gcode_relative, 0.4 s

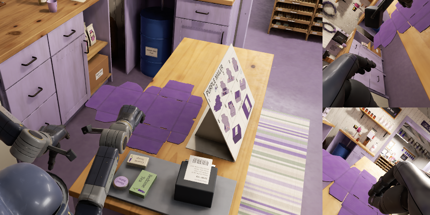R 681 9 1032, 57 19 -80, 76 25 60, 0, tips 15 40 125, 21 51 126, 4 51 126, -12 51 122, -28 54 109. L 440 117 1028, 19 25 -95, -92 -28 -26, 96, tips 15 12 123, 21 -106 124, 4 -106 125, -13 -107 122, -28 -104 102. Base. Camera -121 -556 1810, 71 39 -59, 51 -86 4

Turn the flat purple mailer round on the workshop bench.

T1 G91 G1 X-0.8 Y0.6 Z1.0
T1 M100 (thumb) 0.7 4.2 -1.0
T1 M100 (index) 0.4 -1.0 -0.3
T1 M100 (middle) 0.0 -3.0 -1.3
T2 G91 G1 X-0.8 Y1.1 Z-0.2
M100 (base) -15.7 64.8 -8.3
